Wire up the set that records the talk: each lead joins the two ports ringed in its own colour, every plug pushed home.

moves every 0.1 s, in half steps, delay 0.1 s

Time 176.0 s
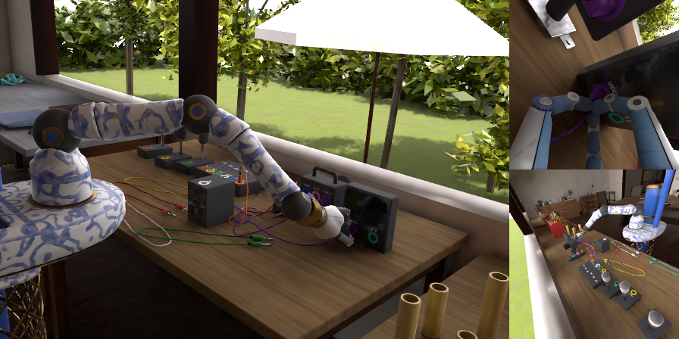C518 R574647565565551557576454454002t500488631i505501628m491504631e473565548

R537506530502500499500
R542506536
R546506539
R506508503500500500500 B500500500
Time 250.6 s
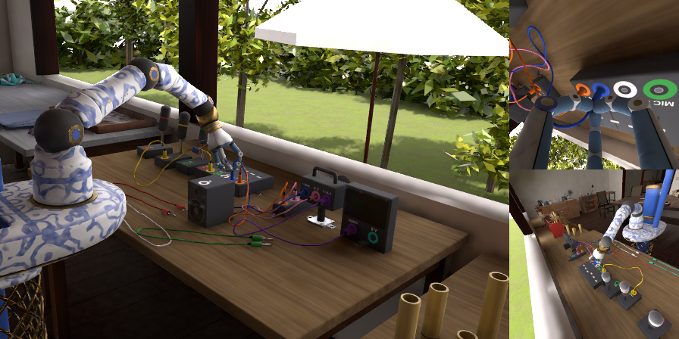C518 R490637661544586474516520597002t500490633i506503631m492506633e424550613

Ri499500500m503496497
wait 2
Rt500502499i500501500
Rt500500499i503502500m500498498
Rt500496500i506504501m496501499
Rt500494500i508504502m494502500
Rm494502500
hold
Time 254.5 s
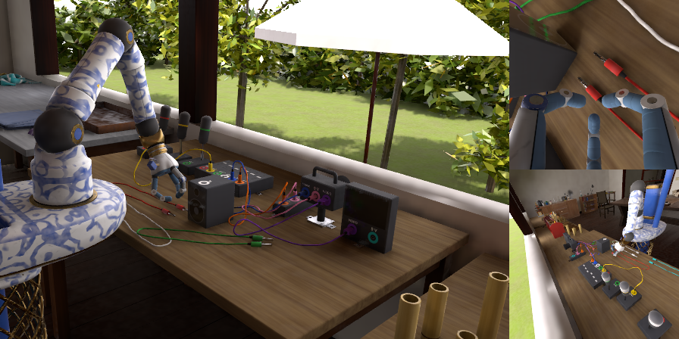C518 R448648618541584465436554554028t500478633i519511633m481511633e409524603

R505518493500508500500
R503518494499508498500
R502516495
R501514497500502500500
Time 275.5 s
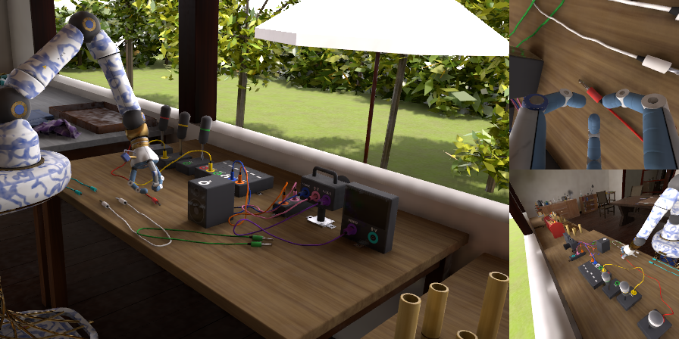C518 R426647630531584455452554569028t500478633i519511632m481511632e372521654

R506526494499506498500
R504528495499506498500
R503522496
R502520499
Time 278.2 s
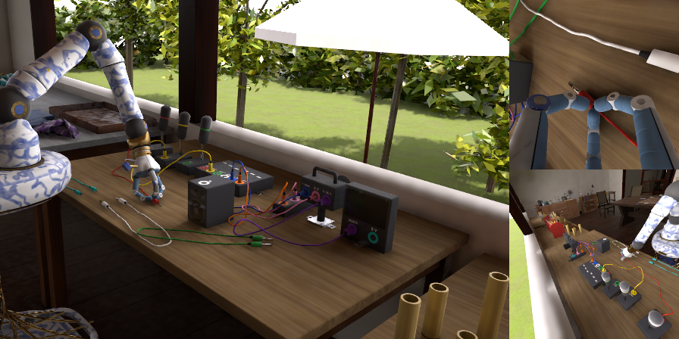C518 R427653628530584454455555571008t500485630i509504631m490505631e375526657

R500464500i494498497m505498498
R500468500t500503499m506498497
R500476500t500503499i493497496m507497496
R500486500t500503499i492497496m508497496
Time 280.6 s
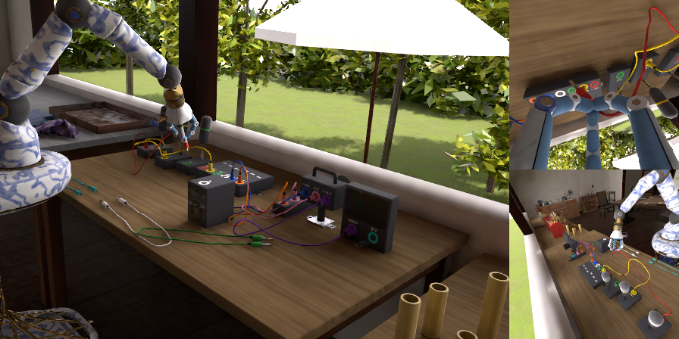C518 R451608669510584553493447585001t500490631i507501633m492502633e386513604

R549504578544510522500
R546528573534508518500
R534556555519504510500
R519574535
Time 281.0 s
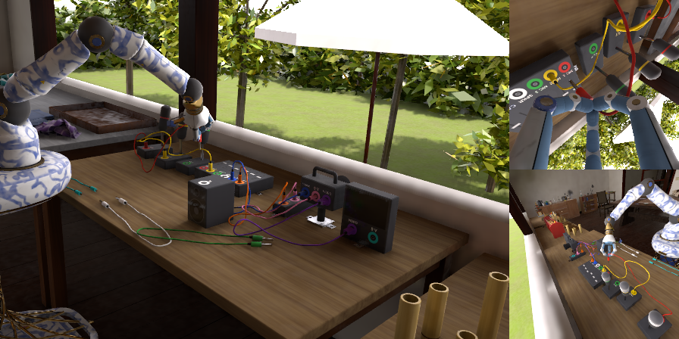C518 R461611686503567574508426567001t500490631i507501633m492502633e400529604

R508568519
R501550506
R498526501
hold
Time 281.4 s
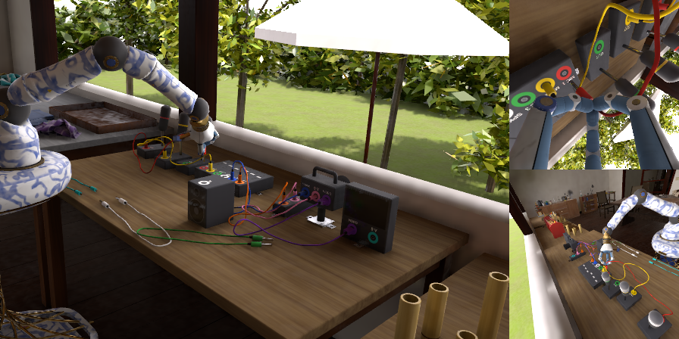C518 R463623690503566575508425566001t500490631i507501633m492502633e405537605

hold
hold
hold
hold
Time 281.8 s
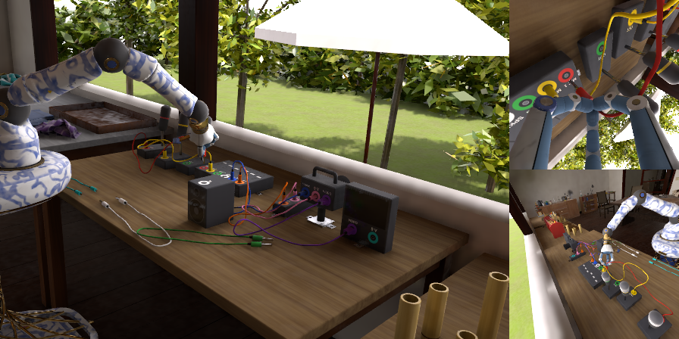C518 R463623690503566575508425566001t500490631i507501633m492502633e405537605

hold
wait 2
R499502503
R498504505
R499504503498500501500
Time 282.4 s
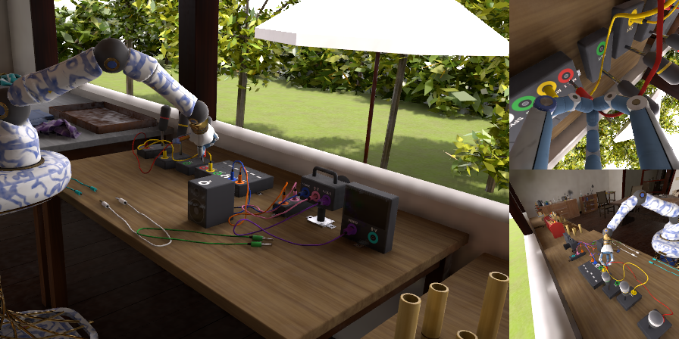C518 R463624690503566575508425566001t500490631i507501633m492502633e405537605

hold
hold
hold
hold
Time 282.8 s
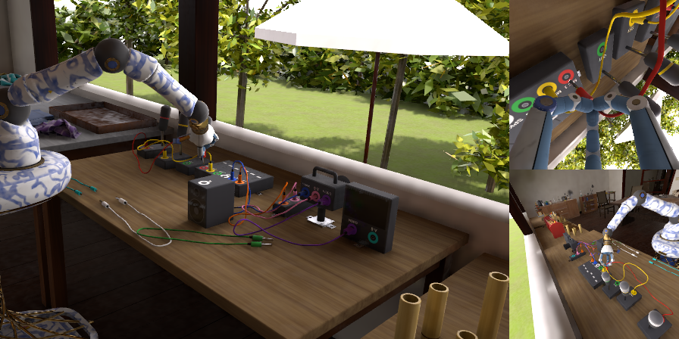C518 R463624690503567574509426566001t500490631i507501633m492502633e405537606

hold
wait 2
R498504501
R497508499
R499510498
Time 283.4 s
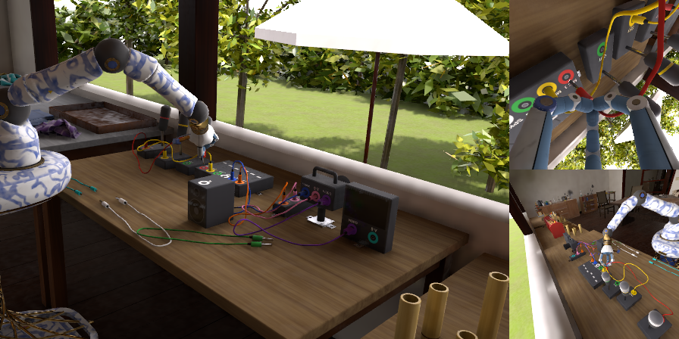C518 R462625690502567574509426566001t500490631i507501633m492502633e405538606

R499508498
R500506500
R500506500
R503506501
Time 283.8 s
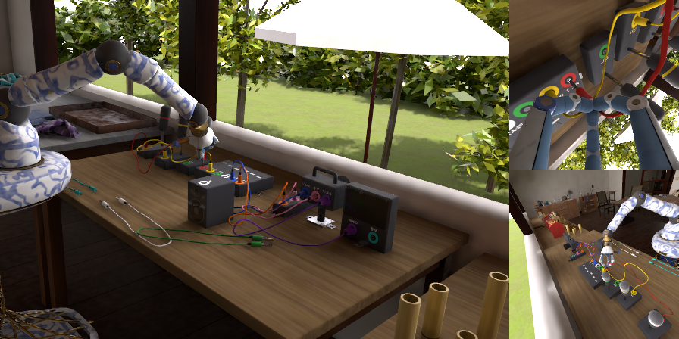C518 R462627690503567574509426566001t500490631i507501633m492502633e406539605

R504504503
R502504504
R501506502
R500506500
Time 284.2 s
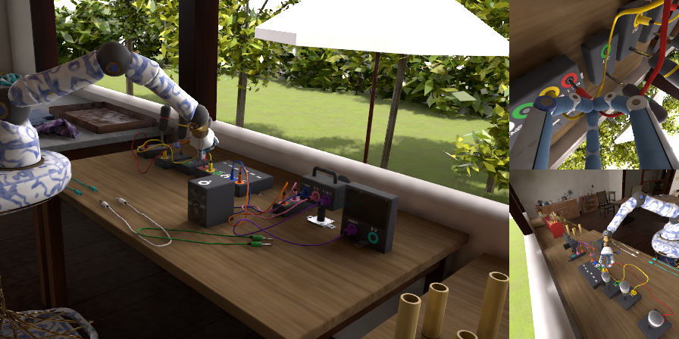C518 R463628691502567574509426566001t500490631i507501633m492502633e406540606

R499508498
R499510498
R499510498
hold
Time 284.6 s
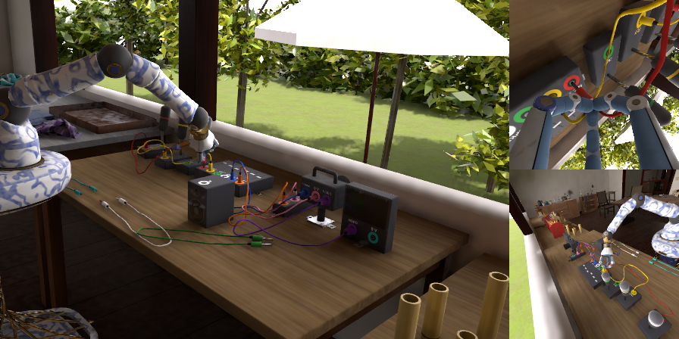C518 R463630690503567574509426566001t500490631i507501633m492502633e407541606

hold
hold
R498504501493500499500
R499506503485500501500
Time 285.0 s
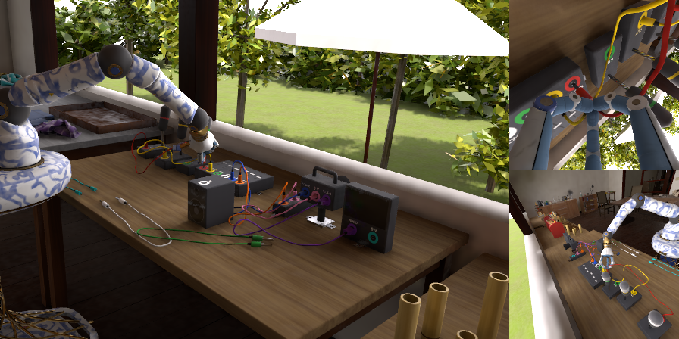C518 R463630690503567574509426567001t500491631i507501633m492502633e407540607

R500506504479500502500t500505497
R499508503473500501500
R501506502472500499500
R500506504473500501500m514495490
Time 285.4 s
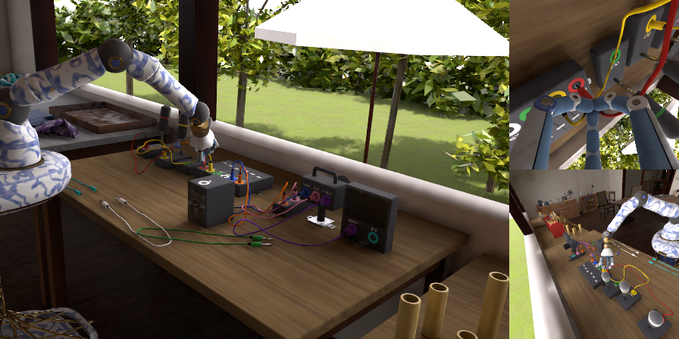C518 R463632690502579562509438578001t500491631i507501633m492502633e404536618

R502506504479502502500
R501510502485502501500t500505496
R500520500
R498528501
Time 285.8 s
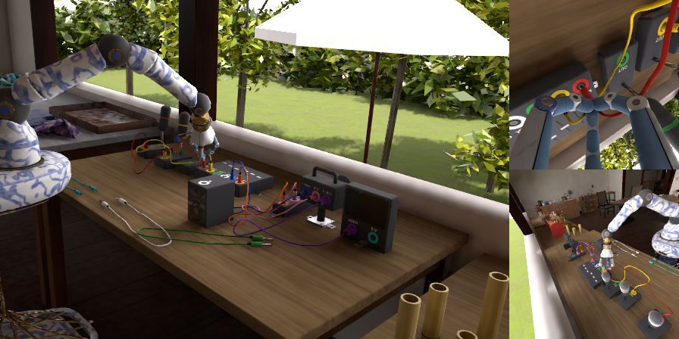C518 R463633691502586551510449586001t500491631i507502633m492502633e402536625

R498536501t500505497
R501534502
R500536500
R499544503
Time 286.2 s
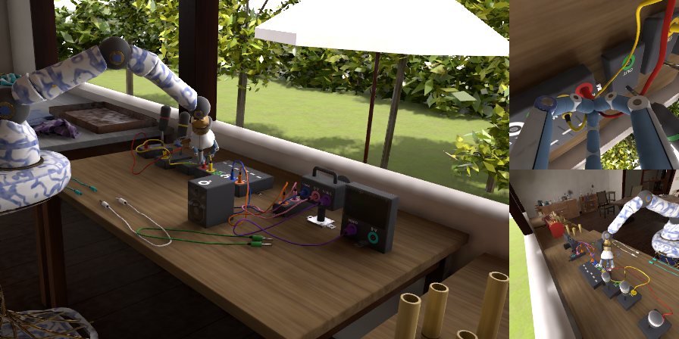C518 R463636690503586551509449586001t500492630i508503633m492504632e403538625

R499548503
R497548504
R497546504
R505504504500500500500
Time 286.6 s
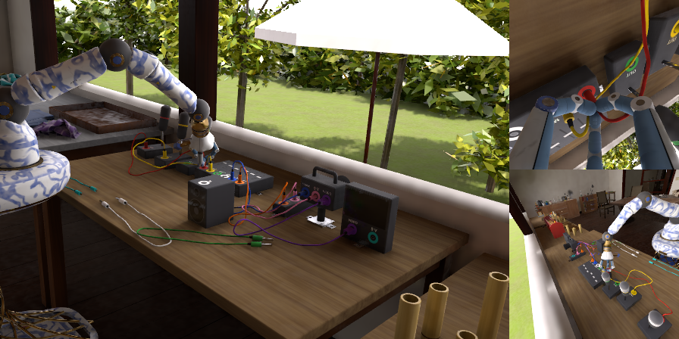C518 R463638690504586551509449585002t500494627i509506631m492507631e404539624

R505504504
hold
hold
hold
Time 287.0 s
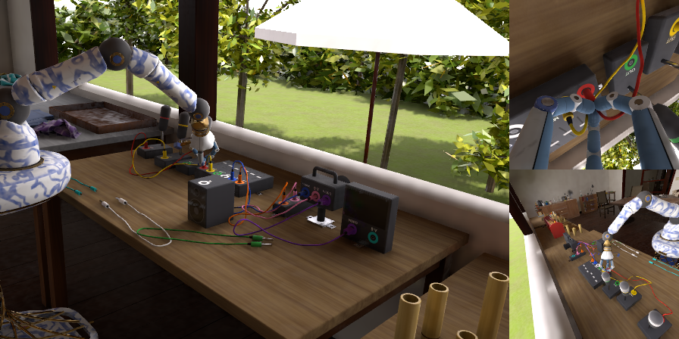C518 R463637690504586551509448585002t500492629i509504633m492504633e403538624

hold
R501508502
hold
R500506500
R500504500
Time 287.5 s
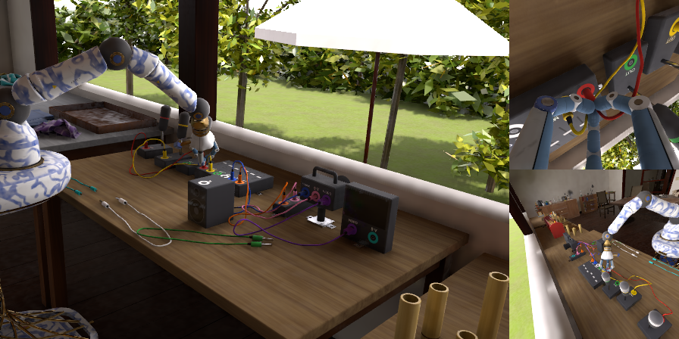C518 R463637690504586551509449585001t500492630i509503634m492504633e403537624

R500502500
hold
hold
R500506500
R500508500
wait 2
R500502500t500503498i486494490m512494491
R500496500t500502499i488495492m511495493
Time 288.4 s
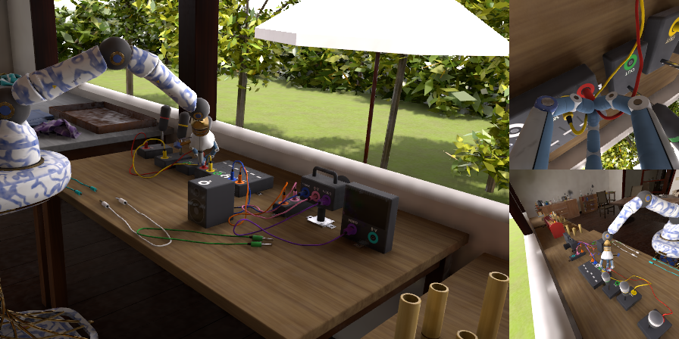C518 R463636690504586551509449585001t500492630i508503634m492503633e403537624

R501492502t500501499i489496493m509496494
R500490500t500501500i490497495m508497495
R500490500t500501500i491498495
Rt500501500m507499496
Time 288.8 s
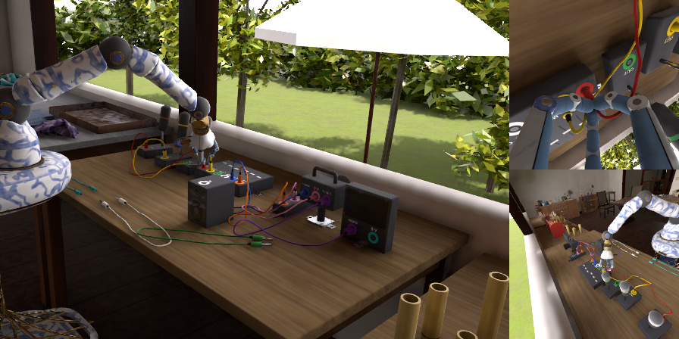C518 R463635690503586551509449585002t500491631i508501635m492502634e402537624

hold
Ri492499495
Rt500501500
hold
Rm506499496
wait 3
R499494498
hold
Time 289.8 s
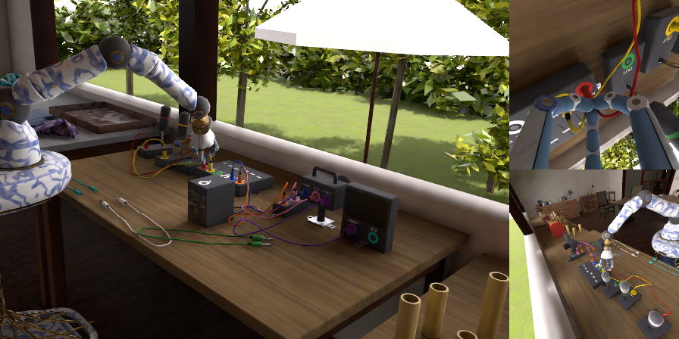C518 R463635690503586551509449585002t500490632i508501635m492502634e402536624

Ri492499496
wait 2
Rt500500499i494500496m505500497
Rt500498500i499503496m501502497
Rt500495500i504506497m496505498
Rt500494501i506507498m494506499
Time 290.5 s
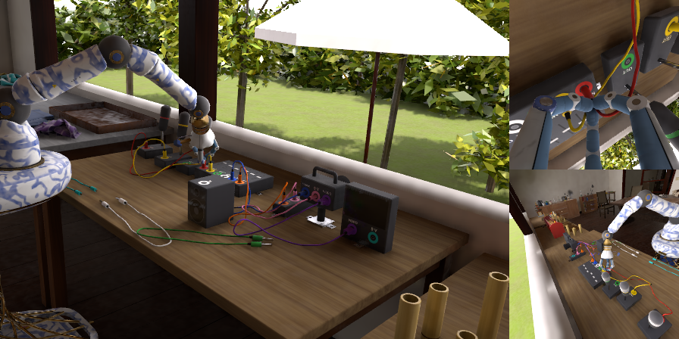C518 R463635690504586551509449585005t500488632i509503633m491503633e402536624

R499496498t500496501i506506499m494506500
Ri505505500m495504500
hold
Ri501501500m499500500
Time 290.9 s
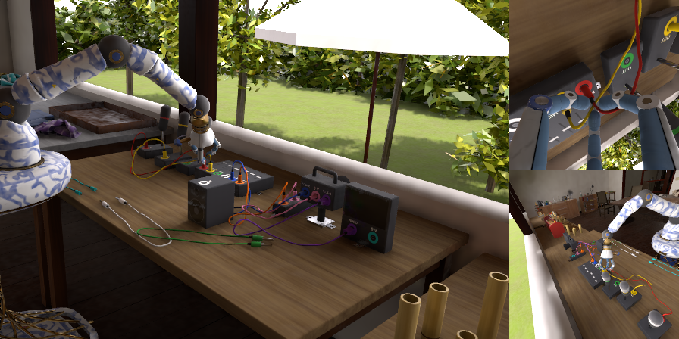C518 R463634690504586551509449585018t500484633i515509632m485509632e402536624

R496490497t500494500i504502500m496502500
R490472490
R477462483499506503500i503501500
R461464478497516506500
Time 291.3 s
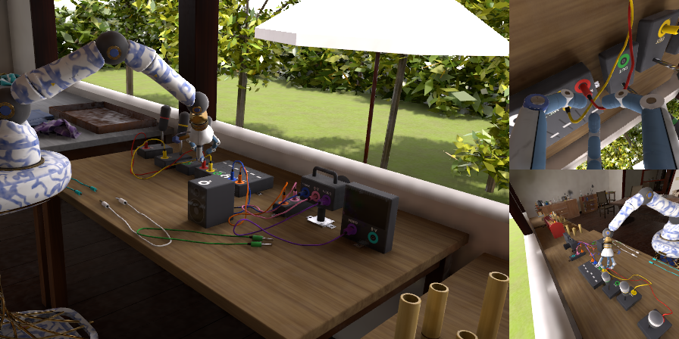C518 R460629688504586551511449585027t500479633i518511632m482511632e399531622

R448474475492526511500
R439482476491536514500
R433490477491546516500
R430496476489552517500
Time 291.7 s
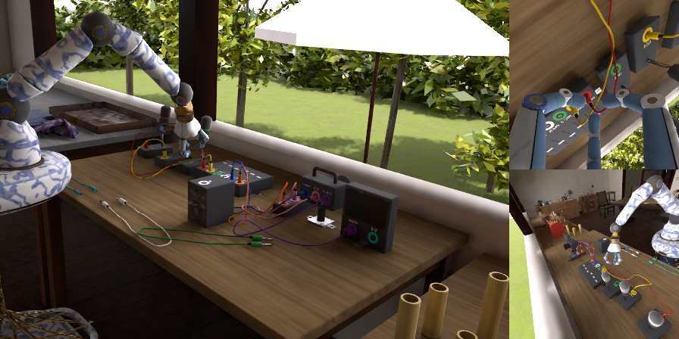C518 R448625682509589544539456581028t500478633i519511632m481511633e388517623

R430498476489556517500
R434500479491560516500
R438502481491560514500
R442500481490560512500
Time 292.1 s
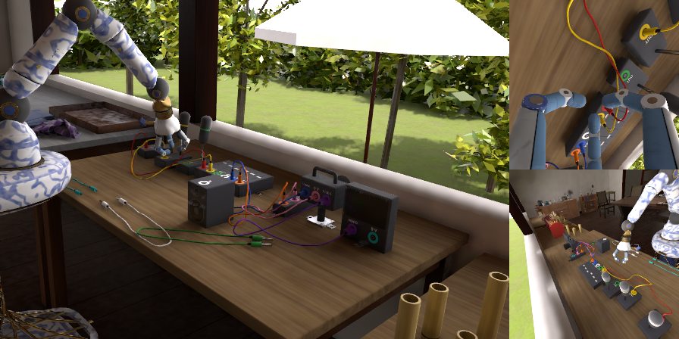C518 R433625677515593532575468557028t500478633i519511632m481511633e374508629

R442500481492560511500
R446502484495560507500
R446502484494560506500
R446500484495562503500
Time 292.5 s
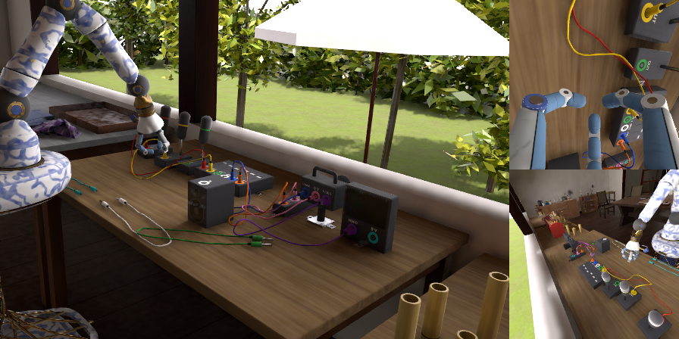C518 R421626672522596520595475518028t500478633i519511632m481511633e360504636

R446500484496562502500
R446502484498562501500
R448502483499562498500
R447502485498562496500
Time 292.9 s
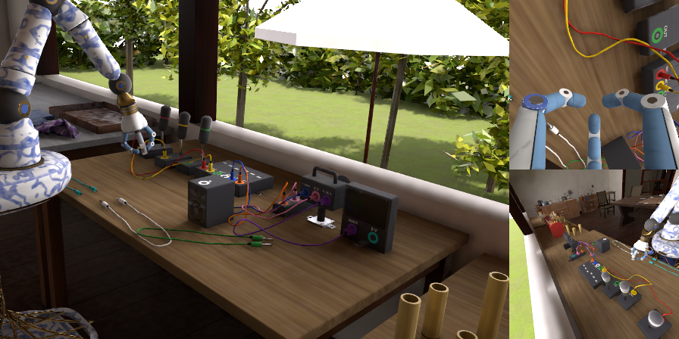C518 R409626667528596507593475472028t500478633i519511632m481511633e344503644

R447502485499562494500e405520555
R446502484500562491500e399526552
R444502485501560488500
R441504484502560487500
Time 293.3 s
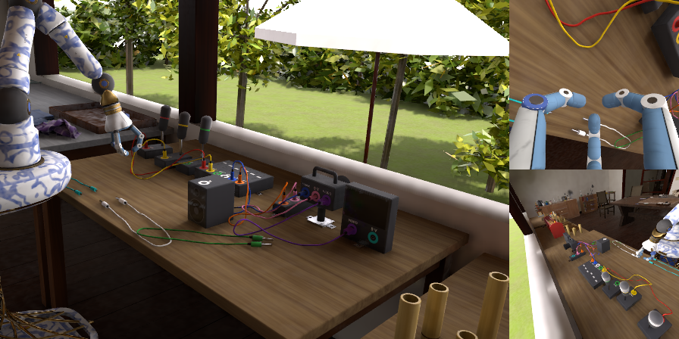C518 R397626663533594492568470433028t500478633i519511632m481511633e322508654

R441506484504560486500
R440510482505558484500
R435516480504558482500
R434522479504556482500
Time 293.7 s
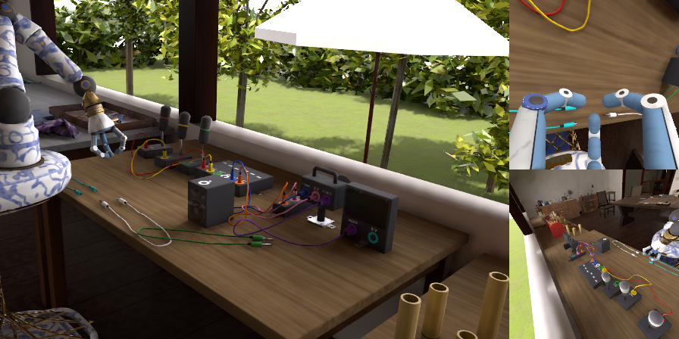C518 R384629658539590479527468409028t500478633i519511632m481511633e298520660

R439530480506554481500
R448538483506546481500
R461534487504532486500
R483516493502516495500
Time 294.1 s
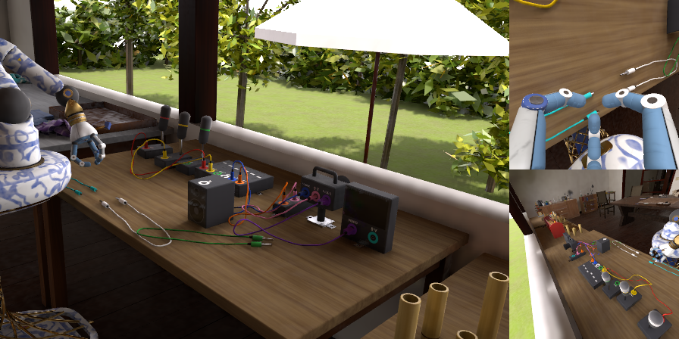C518 R372636653542585469490470405028t500478633i519511632m481511633e279537660

hold
hold
R500500500
hold
hold
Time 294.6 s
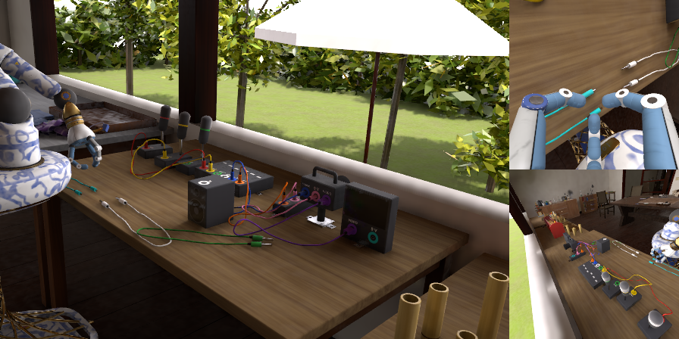C518 R372636653542585468488470405028t500478633i519511632m481511633e279537661

R501502502
R499504503
hold
hold
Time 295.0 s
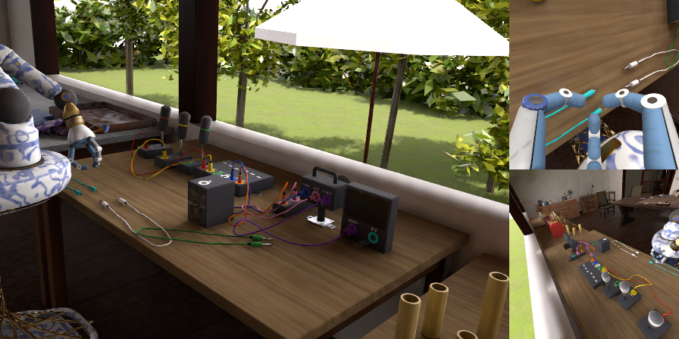C518 R372637654542585468488470405028t500478633i519511632m481511633e279538661

hold
R491522496503510496500
R482544492502518492500
R484544495502512495500
R490538498
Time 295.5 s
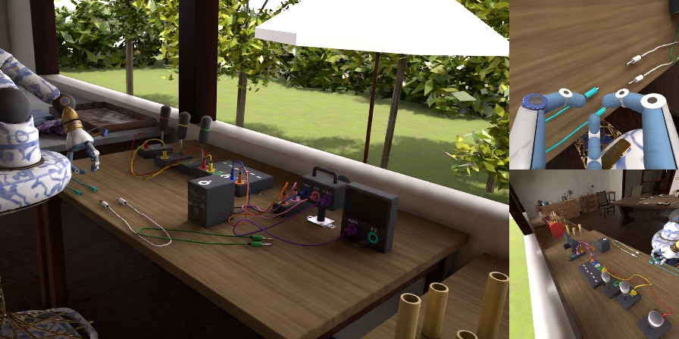C518 R369643652542584466480472406028t500478633i519511632m481511633e277545663

R497522499
R500506500
hold
hold
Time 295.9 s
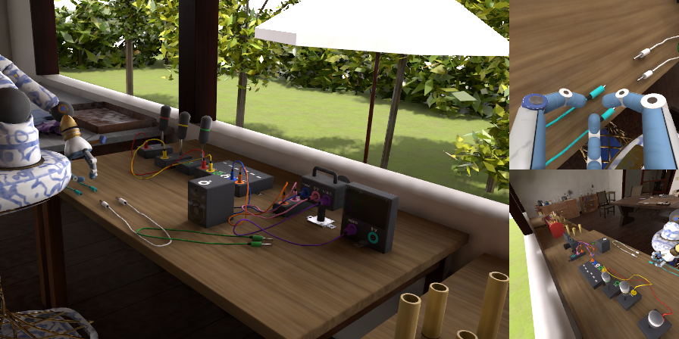C518 R369647652542584466479472406028t500478633i519511632m481511633e277546664

hold
R504506495500504500500
R510516493500508500500
R513520491500512500500
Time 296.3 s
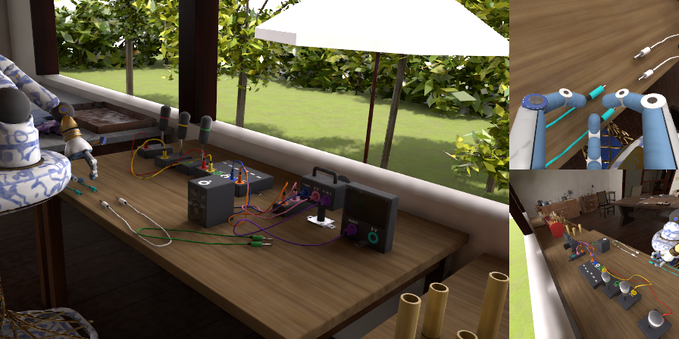C518 R370648651541584465476472407028t500478633i519511632m481511633e279547666

R513520491502512499500
R508518494
R505516497500504500500
R502514499
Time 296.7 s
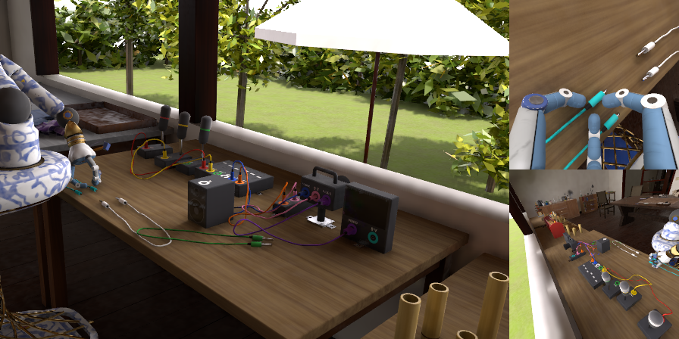C518 R372653650539584462470473408028t500478633i519511632m481511633e283550670

R502514499
R500508500
hold
R499506498m499499501
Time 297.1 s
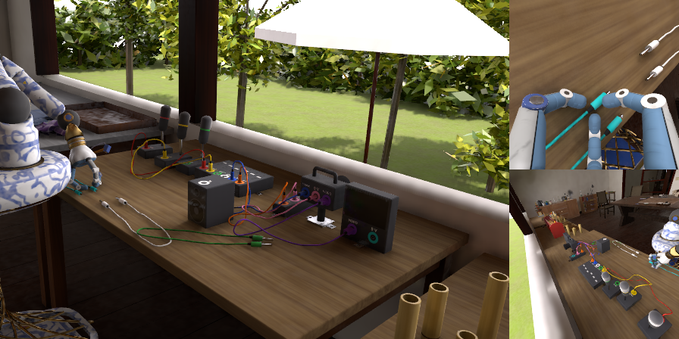C518 R372654650539584463470474408027t500479632i519511632m482512632e283550671

hold
hold
R500506496m499498501
R502506495t500502501i498499500m501498501
R502508495t500505501i496498500m503497501
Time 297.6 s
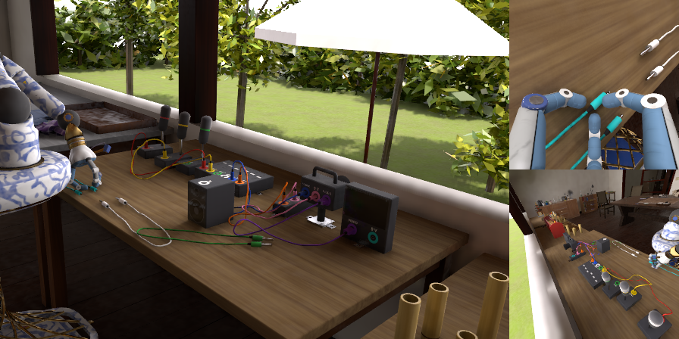C518 R372654650539584463470474408026t500479632i518510632m482511632e284550671

Rm504497500
Rt500504500i496498500m504497500
Rt500504500i496498500m504497500
Rt500504500i496498500
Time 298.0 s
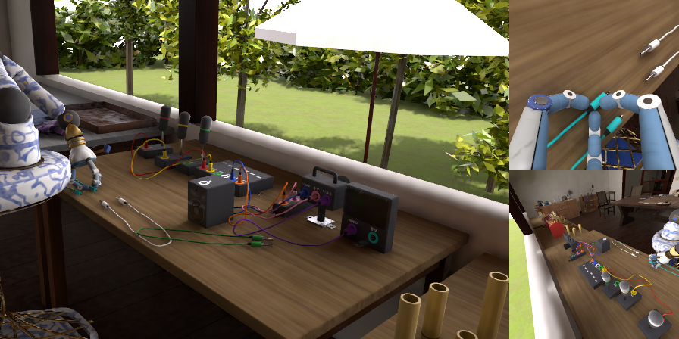C518 R372654650539584463470474408016t500484632i514508633m487508632e284550671

R500506496497500499500t500504500i496497500m503497500
R501504497t500504500i501500500m503497500
Rt500504500i501500500m499500500
Rt500501499i497499499m502498498
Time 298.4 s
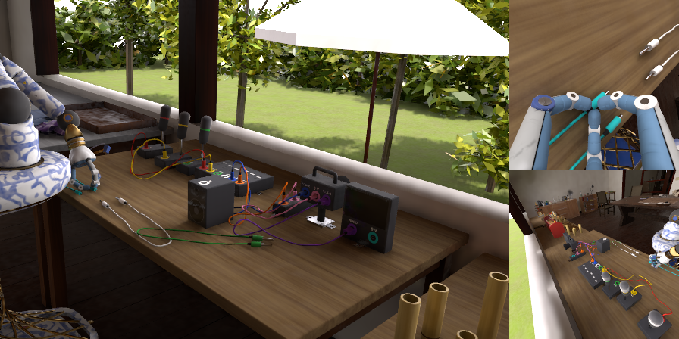C518 R372654649539584463470473408011t500488633i513508632m490507633e284551671

R502502499t500502498i494497497m504497497
R502490499t500501498
R500478500i496498498
R499468498t500503499i497498499m504497498
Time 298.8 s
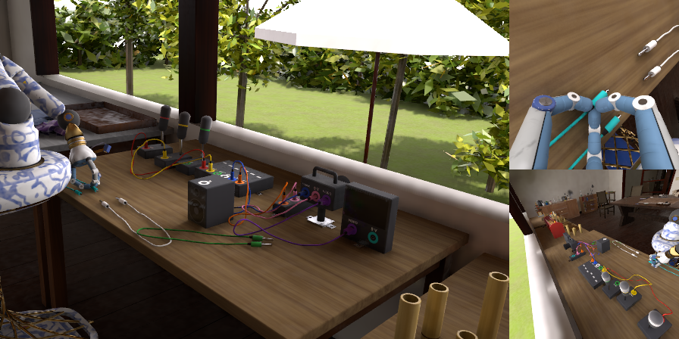C518 R372652649539584462470473409006t500489632i508505630m491506632e283549670

R499466498t500503498m504497497
R500470500t500504498i497498499m505496497
R500476500t500505497i497498499m506495496
R502486499i496498498m507495495
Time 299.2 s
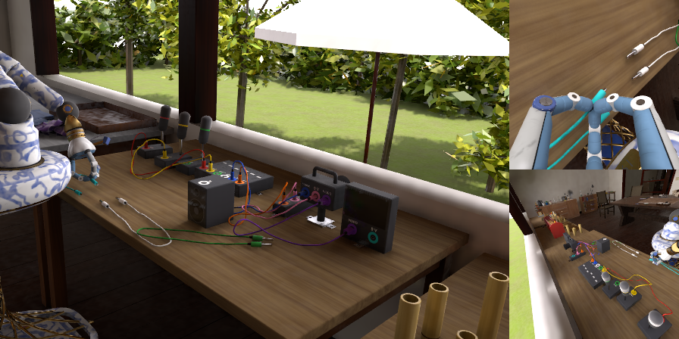C518 R372645649539584463470473408003t500490632i506504629m492506632e281545667

Rt500505497
hold
Ri497498499
R501498502
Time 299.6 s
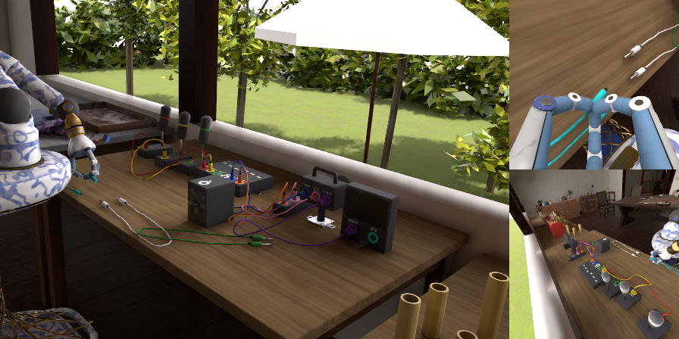C518 R372645649539584462470473409002t500490632i505503629m492506632e281545667

R505482504
R509464509
R523452522
R540446537
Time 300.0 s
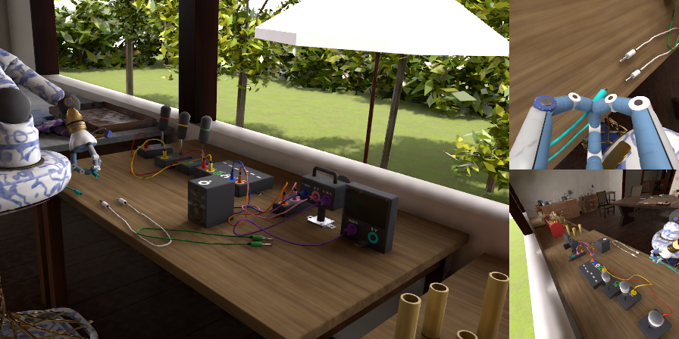C518 R374638652539584463470473408002t500490632i505503629m492506632e281543666

R556448549t500506496i496498497m508494493
R564454556t500507496i495497497m510493493
R569460561t500508495i494497496m511493492
R570464562
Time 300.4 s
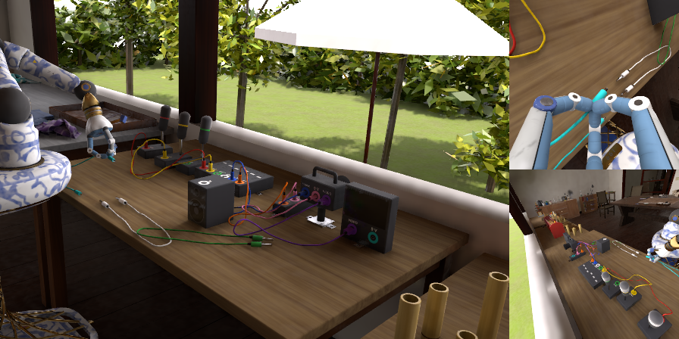C518 R388627664539584462470473409002t500490632i505503629m492506633e290542672

R571466564e554518537
R569468565t500508495m511492491e556518533
R571468564499498498500
R570468562
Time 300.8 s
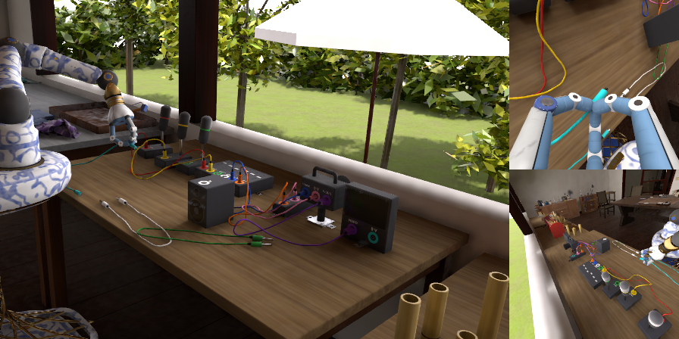C518 R404620679539584462470472409001t500490632i505503629m492506633e304546680

R568468563
R568470563
R564472556
R556476549
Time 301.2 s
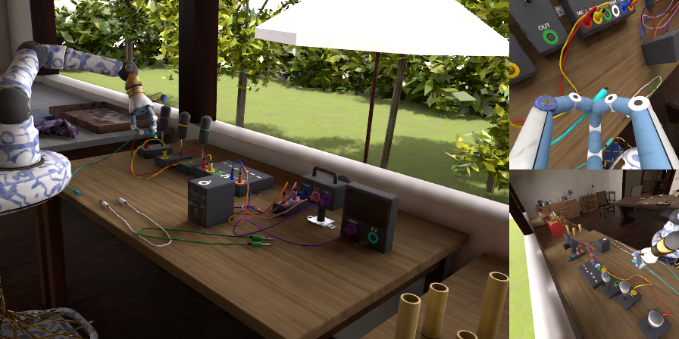C518 R419613693539584461470472409001t500490633i505503629m492506633e320548685

R539484538
R526490527
R514494513t500507495i495497496m510493492
Rt500506496i496498498m508494494
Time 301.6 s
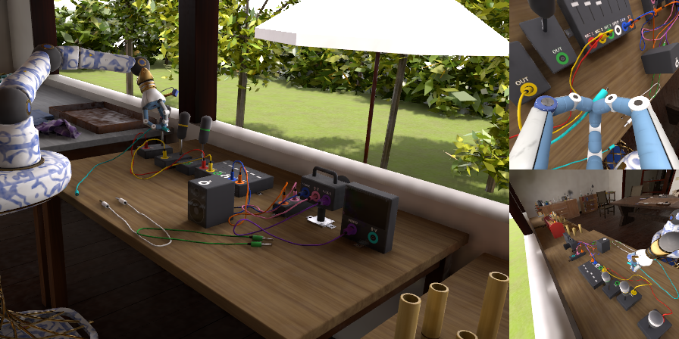C518 R425610700539584462470472409001t500490632i505503629m492506633e328550686

hold
hold
hold
B500496500
